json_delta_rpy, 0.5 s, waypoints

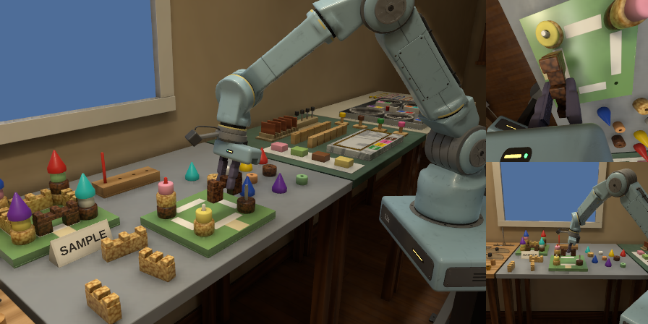R 618 72 113, 19 18 -97, 71 -70 1, 20. Camera 609 892 439, -4 -94 -33, -100 4 1

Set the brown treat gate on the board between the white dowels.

{"arm": {"position": {"x": -1.8, "y": 2.1, "z": -2.0}, "rotation": {"roll": 0.0, "pitch": 0.0, "yaw": 2.9}, "grip": 0.24}}
